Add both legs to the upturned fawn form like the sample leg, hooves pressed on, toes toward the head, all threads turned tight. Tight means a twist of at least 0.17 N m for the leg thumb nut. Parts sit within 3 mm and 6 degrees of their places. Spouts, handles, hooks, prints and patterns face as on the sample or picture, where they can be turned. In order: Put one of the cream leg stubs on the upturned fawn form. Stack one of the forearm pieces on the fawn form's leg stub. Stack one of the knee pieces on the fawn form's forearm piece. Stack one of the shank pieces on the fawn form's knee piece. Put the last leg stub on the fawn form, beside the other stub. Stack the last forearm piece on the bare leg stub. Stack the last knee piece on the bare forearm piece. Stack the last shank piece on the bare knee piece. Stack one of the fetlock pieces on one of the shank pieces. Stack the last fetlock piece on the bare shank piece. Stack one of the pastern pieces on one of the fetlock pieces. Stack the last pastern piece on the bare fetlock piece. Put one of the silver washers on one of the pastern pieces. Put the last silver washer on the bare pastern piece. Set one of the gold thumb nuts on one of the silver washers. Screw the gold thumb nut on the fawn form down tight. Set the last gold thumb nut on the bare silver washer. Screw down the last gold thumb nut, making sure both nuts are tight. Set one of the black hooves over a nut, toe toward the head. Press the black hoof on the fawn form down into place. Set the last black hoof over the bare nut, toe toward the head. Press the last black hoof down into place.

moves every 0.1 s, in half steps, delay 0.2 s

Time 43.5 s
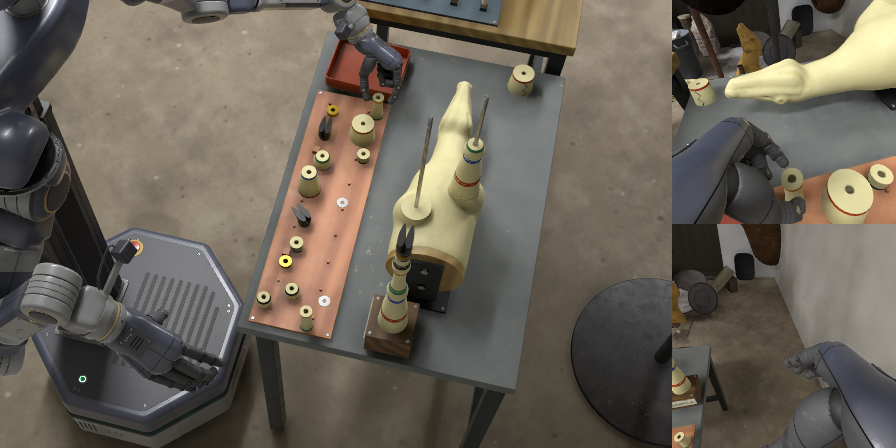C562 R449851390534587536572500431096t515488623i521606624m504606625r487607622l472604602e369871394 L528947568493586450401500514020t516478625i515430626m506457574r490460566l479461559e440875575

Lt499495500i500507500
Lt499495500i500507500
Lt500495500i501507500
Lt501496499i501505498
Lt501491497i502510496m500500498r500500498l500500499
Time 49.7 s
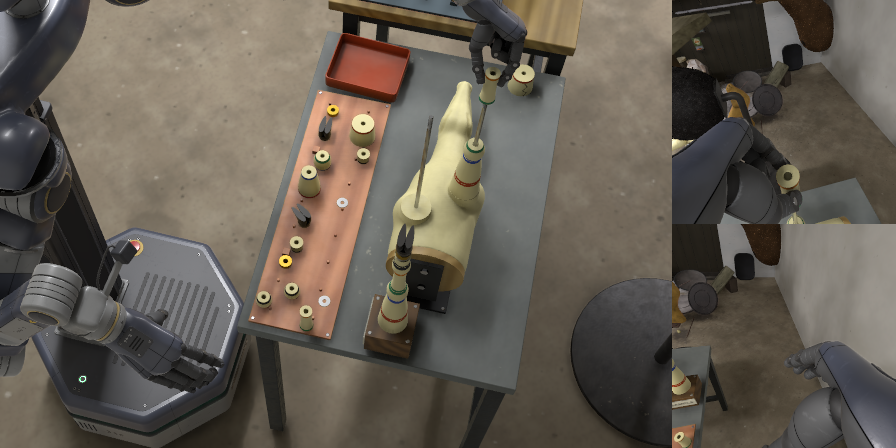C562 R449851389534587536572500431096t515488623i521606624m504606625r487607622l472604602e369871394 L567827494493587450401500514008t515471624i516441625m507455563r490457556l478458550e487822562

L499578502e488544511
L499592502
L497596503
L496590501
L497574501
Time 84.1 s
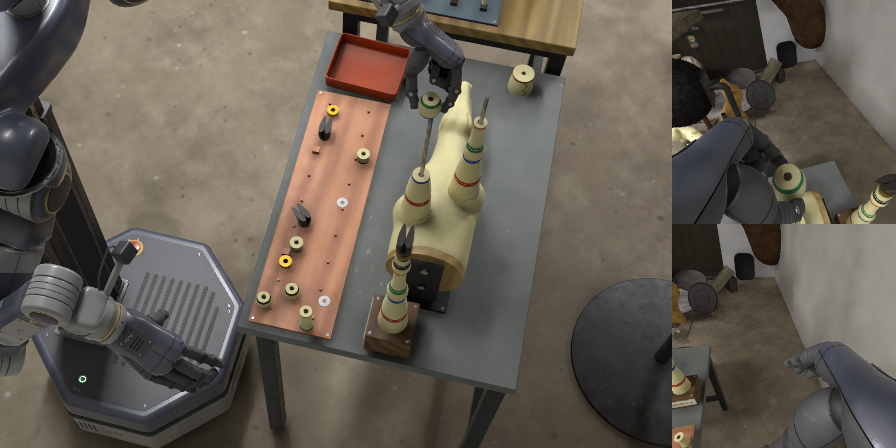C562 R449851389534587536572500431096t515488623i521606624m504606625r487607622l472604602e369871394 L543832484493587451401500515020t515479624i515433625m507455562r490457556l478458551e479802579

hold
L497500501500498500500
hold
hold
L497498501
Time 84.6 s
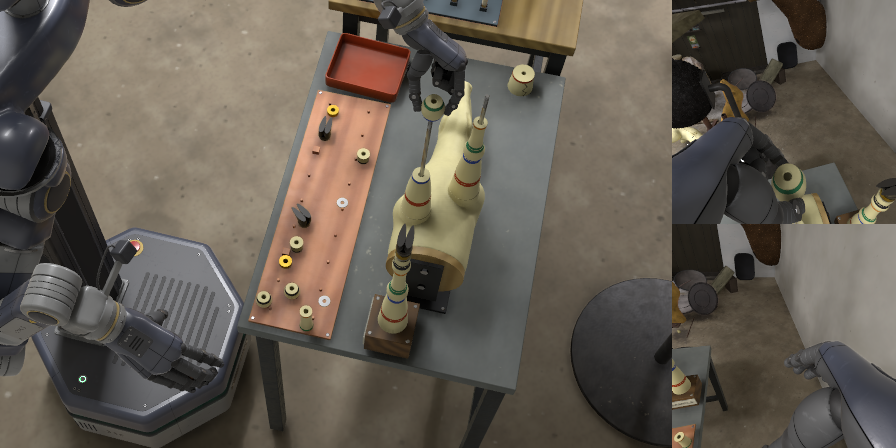C562 R449851389534587536572500431096t515488623i521606624m504606625r487607622l472604602e369871394 L544832483493587451401500514020t515479624i515433625m507455562r490457556l478458551e479802579

hold
hold
L497498503
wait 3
L497500501
L497504501502500501500
L497508501
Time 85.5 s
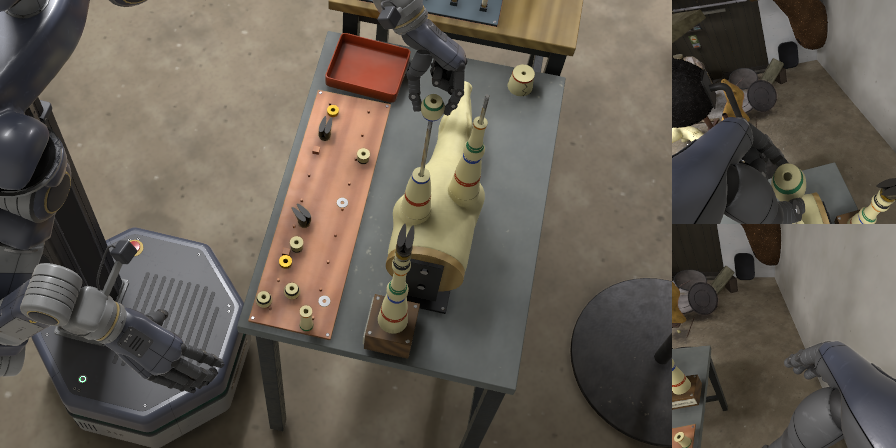C562 R449851389534587536572500431096t515488623i521606624m504606625r487607622l472604602e369871394 L543832484493587451401500514020t515479624i515433625m507455562r490457556l478458551e479802579

L498510499
L497510501
L497510501
L497506501
hold
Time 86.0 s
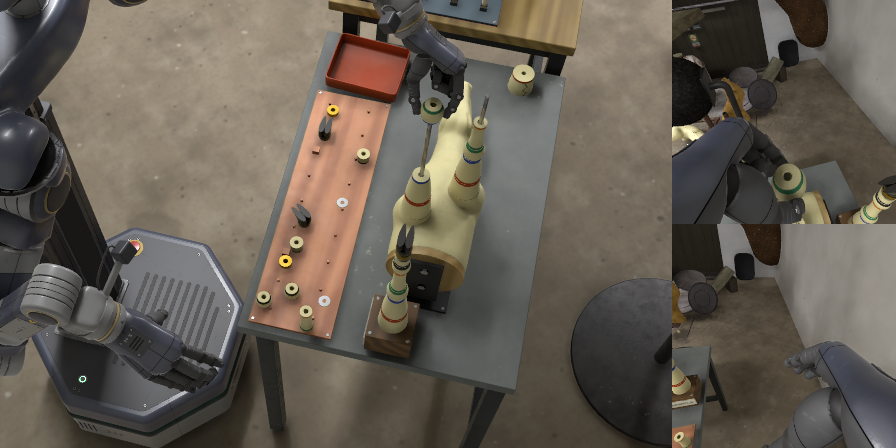C562 R449851389534587536572500431096t515488623i521606624m504606625r487607622l472604602e369871394 L543835484493587451401500514020t515479624i515433625m507455562r490457556l478458551e479803579

hold
L497522501
L497548501
L497574501e501530504
L499590502e501538504
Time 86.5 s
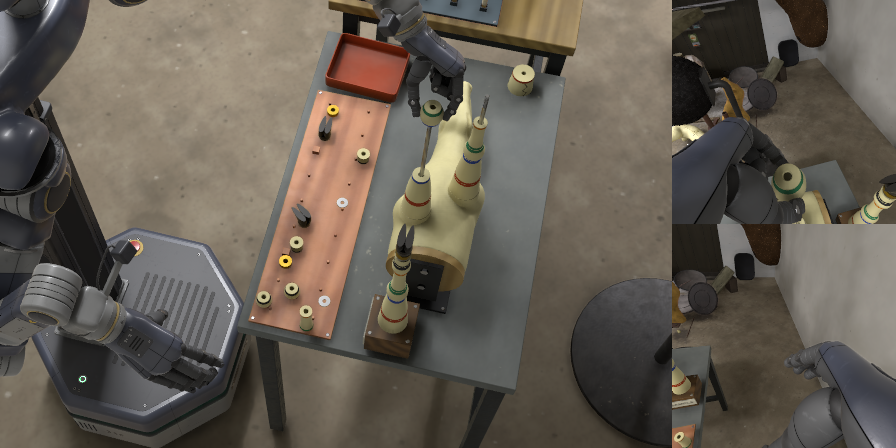C562 R449851389534587536572500431096t515488623i521606624m504606625r487607622l472604602e369871394 L543839483493587451401500514020t515479624i515433625m507455562r490457556l478458551e479806579

L497598501e504550501
L497598501t500484497e500550500
L497592501e502550494
L497582501500500500500e499546496
L497568501e499536496
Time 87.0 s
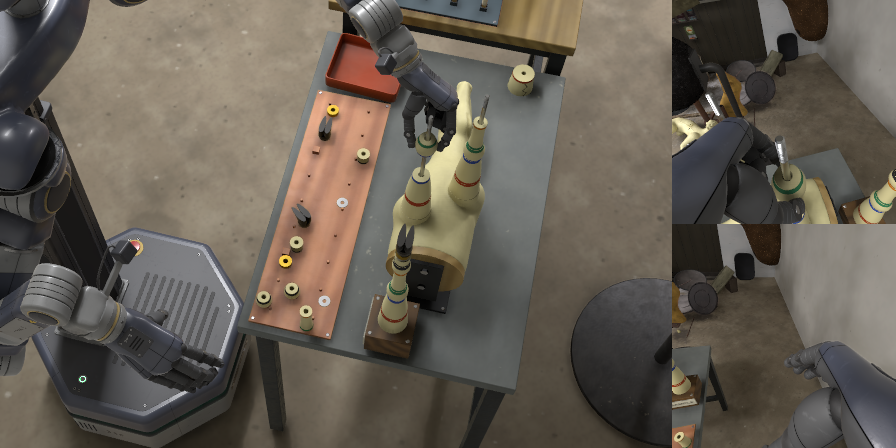C562 R449851389534587536572500431096t515488623i521606624m504606625r487607622l472604602e369871394 L543864483493587451401500514020t514479624i515433625m507455562r490457556l478458551e479818580

L497550501
L497532501
L497518501
hold
hold
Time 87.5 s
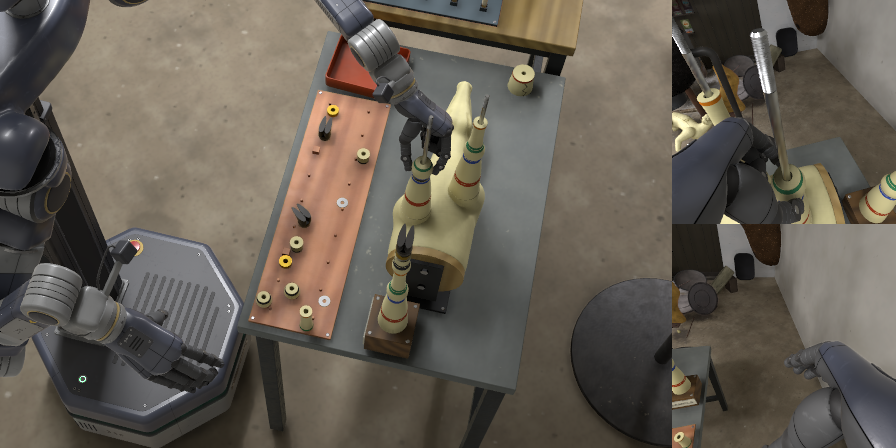C562 R449851389534587536572500431096t515488623i521606624m504606625r487607622l472604602e369871394 L543879483493587451401500514020t514479624i515433625m507455562r490457556l478458551e479825579

hold
L499498504t501490498i502510498
Lt500498500i500502500
L499498504t500501500i500499500
L499498508t500503500i500498500
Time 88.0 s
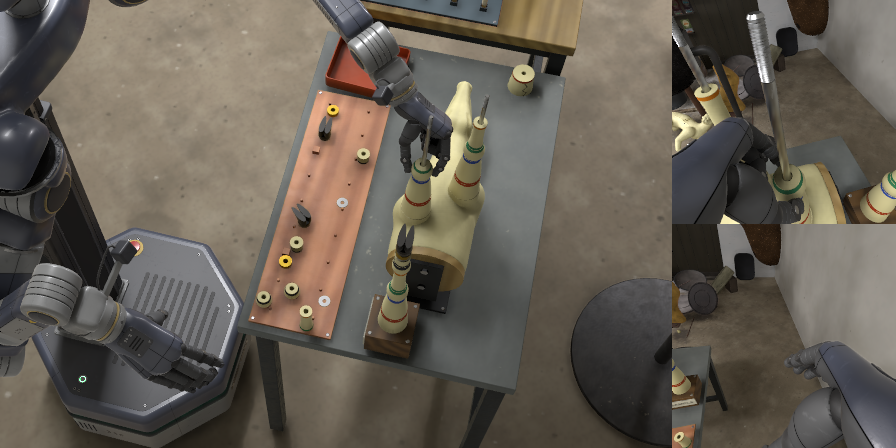C562 R449851389534587536572500431096t515488623i521606624m504606625r487607622l472604602e369871394 L543880484493587451401499514020t514479624i515433626m507455562r490457556l478458551e479826579

L501496523t500503500i500497500
L499494540t500505500i500493500m500500501r500501501l500500501
L484498554i500492500m500501505r500502504l501502503e472494539
L464510556t500502500m500501506l501502505
L440526522t501500500m500500506r500501507l500501503
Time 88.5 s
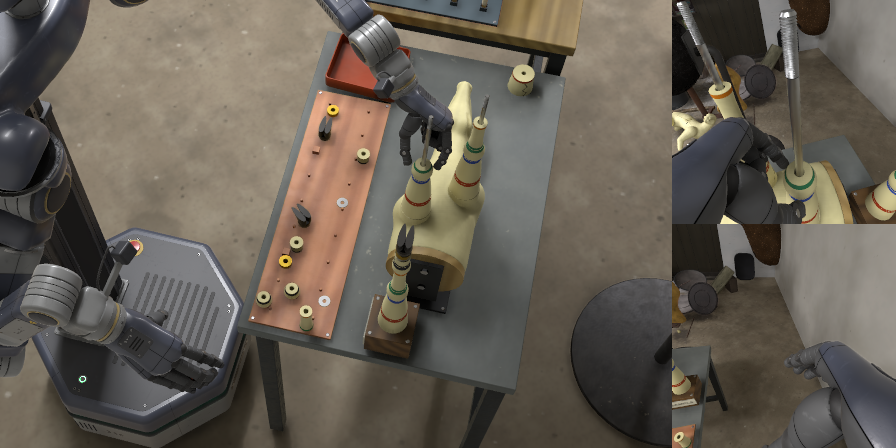C562 R449851389534587536572500431096t515488623i521606624m504606625r487607622l472604602e369871394 L543879490493587451401500514028t514484625i515426626m507455563r490458556l478458551e475825585

L421542484t501499500m500500506r500501505l500500502
L413548464m500500505r500500504l500500502
L414548462m500501504r500500502e479560499
L413546464r500500502l500500502e479562493
L412546466l500500502
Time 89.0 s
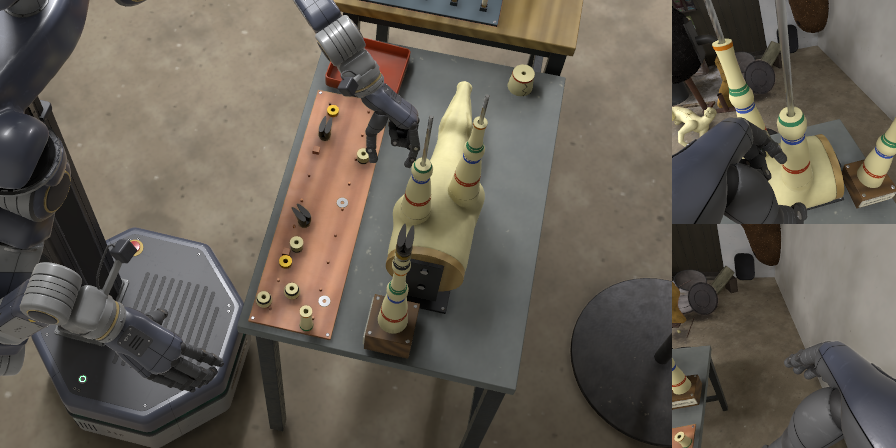C562 R449851389534587536572500431096t515488623i521606624m504606625r487607622l472604602e369871394 L525889490493587451401500514030t515484625i515422626m507456573r490459564l478460556e467837589

L418548462
L424552455
L433558448
L445562439l501501501e483566450
L459566433e488560441
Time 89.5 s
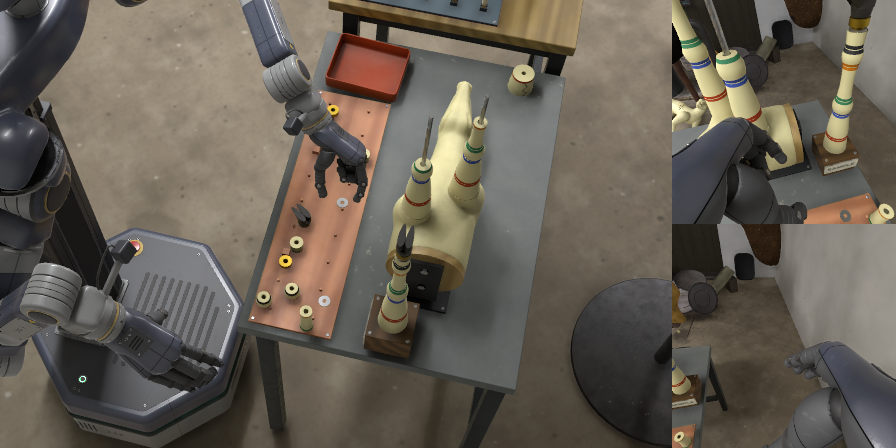C562 R449851390534587536572500431096t515488623i521606624m504606625r487607622l472604602e369871393 L503903479493587451401500514030t515484625i515422626m507457574r490460566l478460559e459858582

L469566430e486558434
L478566427498500499500e488552428
L484566427e491544427
L488562435e491536432
L489558444e491528440
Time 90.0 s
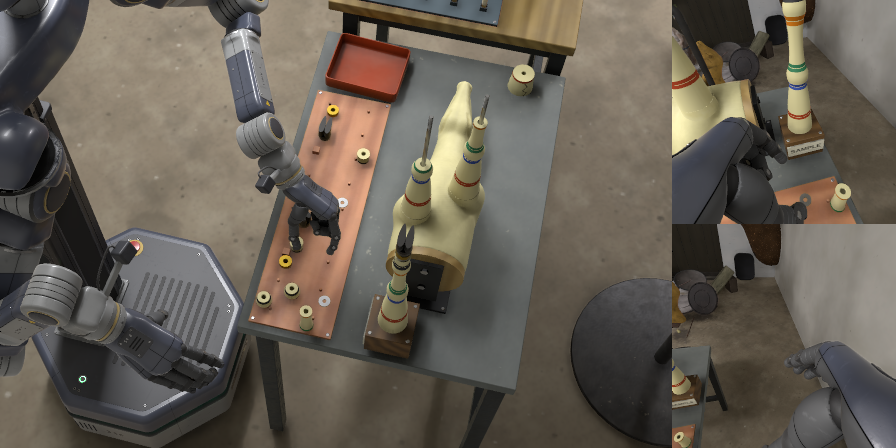C562 R449851389534587536572500431096t515488623i521606624m504606625r487607622l472604602e369871394 L494921459492587451401500514030t515484625i515422626m507457574r490460566l479461560e456872564

L493550459
L496542475
L500528487
L499518496
hold
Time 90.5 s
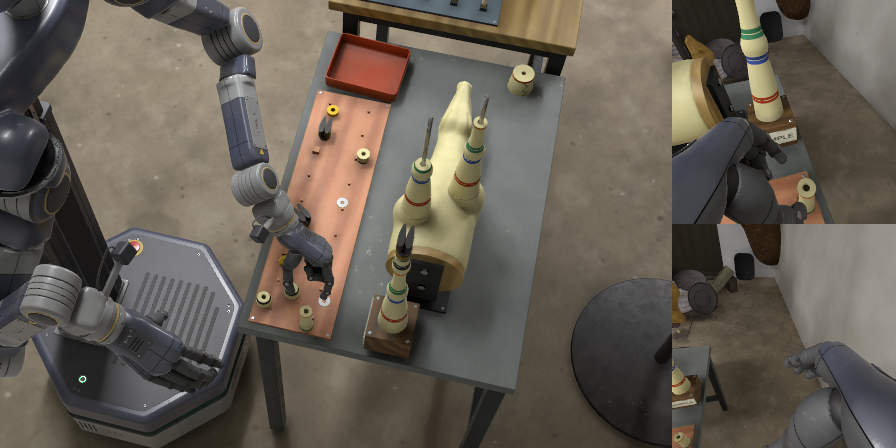C562 R449851389534587536572500431096t515488623i521606624m504606625r487607622l472604602e369871394 L492935447492587451401500514030t515484625i515422626m507457574r490460566l479461560e454877553

L497500501
hold
hold
L499516496t500495500i500507500
L499532489
L498538487t500495500i500507500
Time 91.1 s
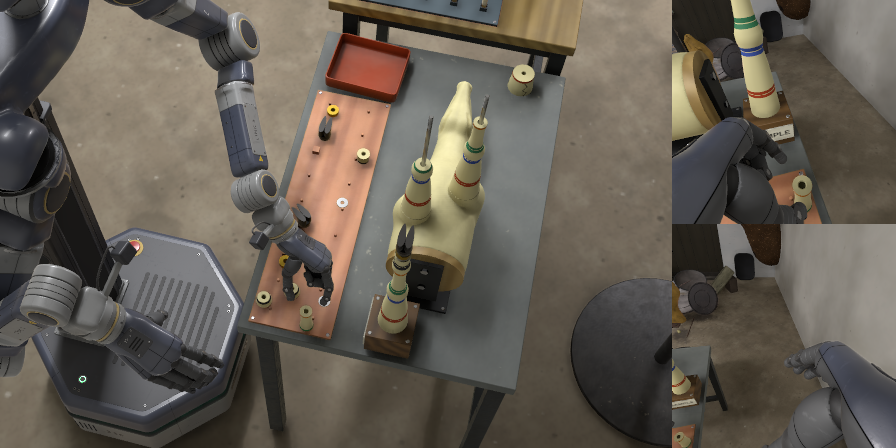C562 R449851389534587536572500431096t515488623i521606624m504606625r487607622l472604602e369871394 L492938446493587451401500514030t515484625i515422626m507457574r490460566l479461560e453878550

L498536489t500495500i500508500e499502477
L497528490t500496500i500508500e502500482
L499516496t500496500i500508500
L498506499t500495500i501508500
L497500501t500495500i501508500
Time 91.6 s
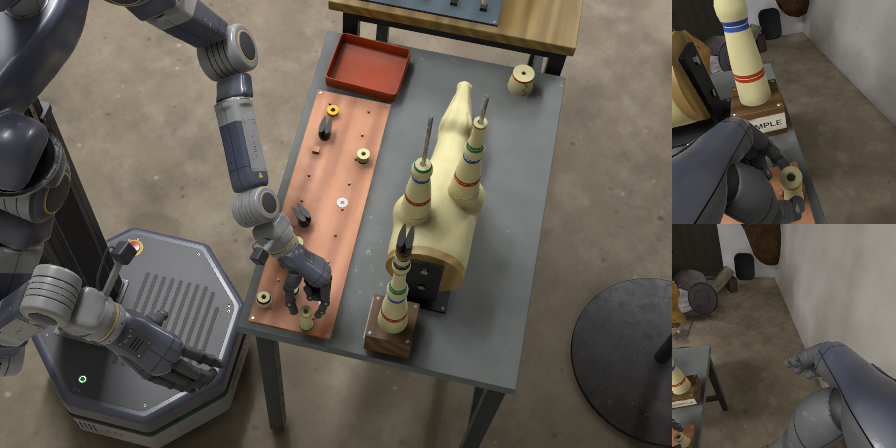C562 R449851389534587536572500431096t515488623i521606624m504606625r487607622l472604602e369871394 L492947442493587451401500514016t515477625i515435626m507457574r490460566l479461560e453879545

Lt500495500i501508500
Lt500497499i501505498
Lt501491498i502510496m500500499r500500499l500500499
Lt501485496i502514494m500500497r500500497l500500497
Lt501484495i502514494l501500497
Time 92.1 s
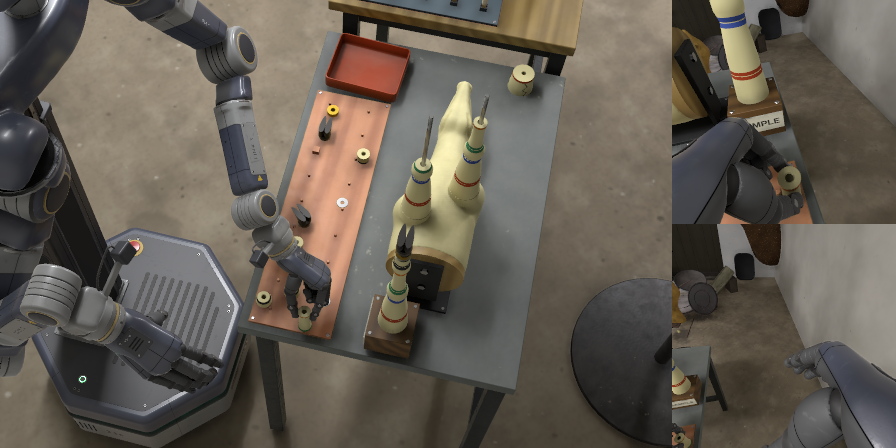C562 R449851389534587536572500431096t515488623i521606624m504606625r487607622l472604602e369871394 L491948442493587451401500514010t515474625i516442626m507457574r490460566l479461559e452879545

Lt501483496i502515495m500500497r500500497
Lt502484496m500500497r500500497l501499497
Lm500500497
Li503516494m500500497r500500497
Lm500500497r500500497l500500498
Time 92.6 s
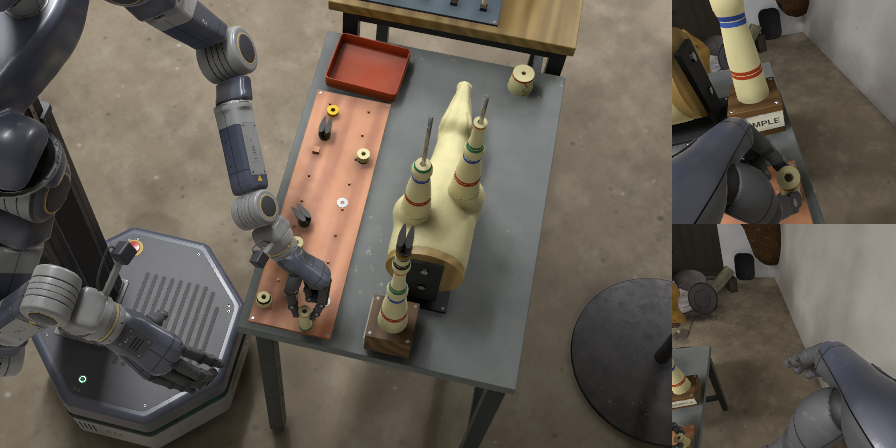C562 R449851389534587536572500431096t515488623i521606624m504606625r487607622l472604602e369871394 L491948442493587451401500514008t515472624i516442626m507457570r490460561l479461555e452879545

hold
Lm500500497r500499497l500500498
L501500503
hold
Lt503485496m500499498r499499499l500499499
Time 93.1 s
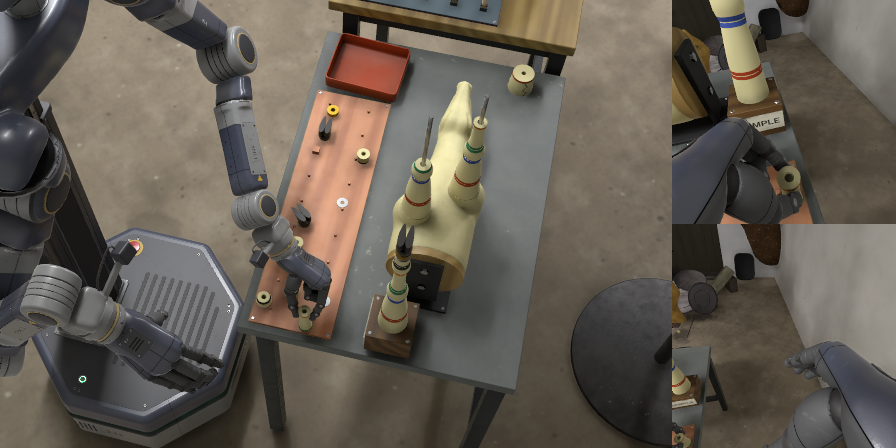C562 R449851389534587536572500431096t515488623i521606624m504606625r487607622l472604602e369871394 L491948442493587451401500514008t515472624i516442626m507456565r491459557l479460552e452879545

hold
hold
L499472502r500498499l500499500
L501442503
L506416506e525482525
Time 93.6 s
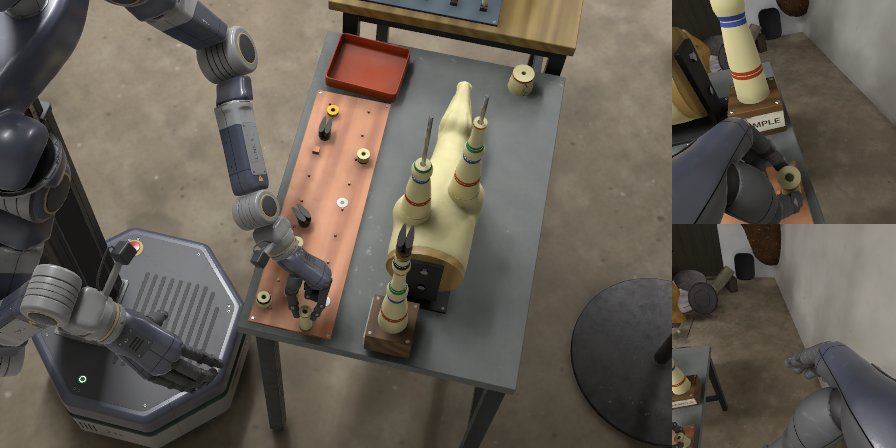C562 R449851389534587536572500431096t515488623i521606624m504606625r487607622l472604602e369871394 L492946442493587451401500514009t516472624i516442626m507455563r490458556l478459551e453879545

L511400512e534474531
L520396522e537470534
L529396527e539466534
L535398529e540460531
L536398531e541456529
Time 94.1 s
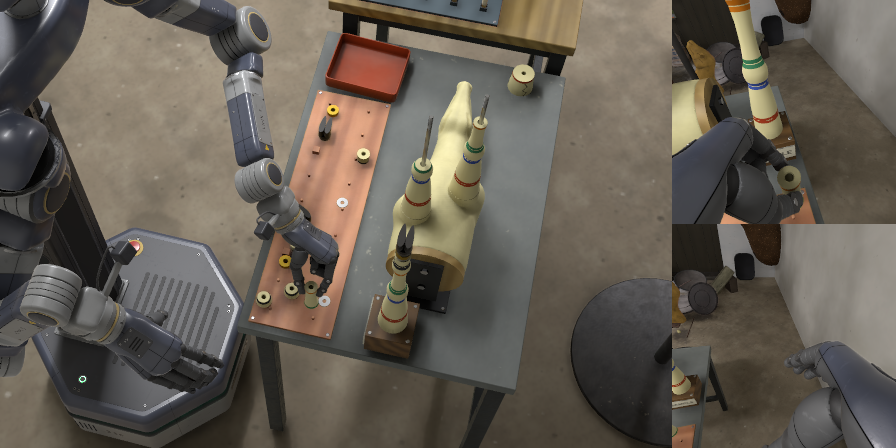C562 R449851389534587536572500431096t515488623i521606624m504606625r487607622l472604602e369871394 L496920446493587451401500514009t516472624i516442626m507455563r490457556l478458551e461873554

L536400531e539454528
L536400531e538452525
L537398529e537450523
L537398529e535448520
L534398531e533446520
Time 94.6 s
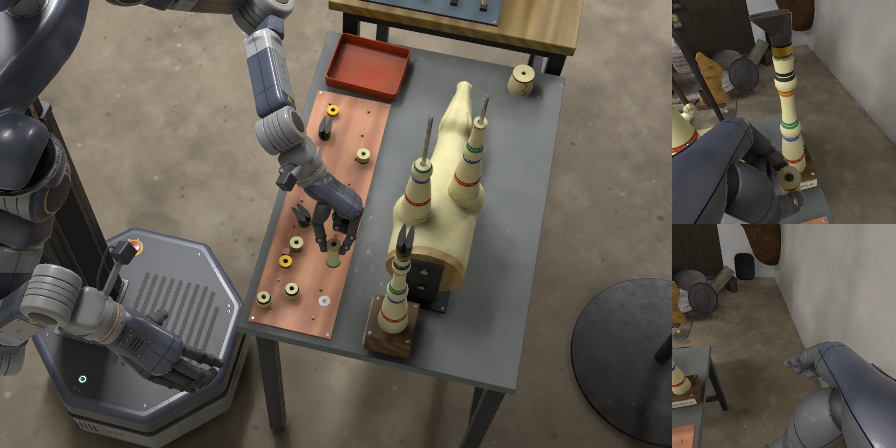C562 R449851389534587536572500431096t515488623i521606624m504606625r487607622l472604602e369871394 L507892454493587451401500514009t516472624i516442626m507455563r490457556l478458551e471860561

L534400531e532444519
L536400531e528442516
L537398529e525442515
L536398531e522444510
L536400531e520444509
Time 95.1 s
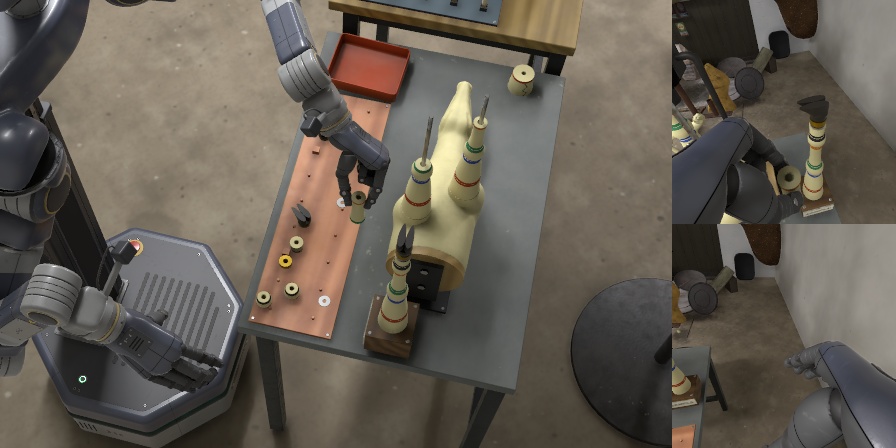C562 R449851389534587536572500431096t515488623i521606624m504606625r487607622l472604602e369871394 L517864462493587451401500514009t516472624i516442626m507455563r490457556l478458551e479844566

L536400531e518440508
L536400531e516438508
L538400532
L539404534
L545422541
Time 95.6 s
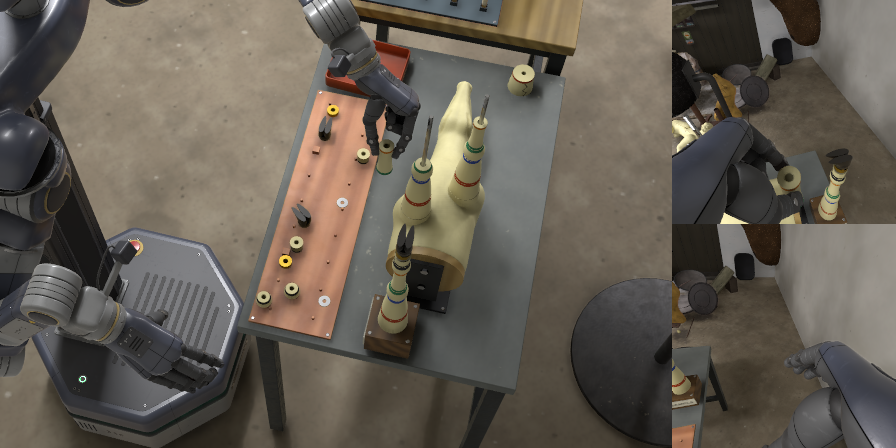C562 R449851389534587536572500431096t515488623i521606624m504606625r487607622l472604602e369871393 L528837471493587451401500514009t516472624i516442626m507455563r490457556l478458551e484828568

L554444546
L552468545e500478506
L544488538e497490509
L531500527
L518502517
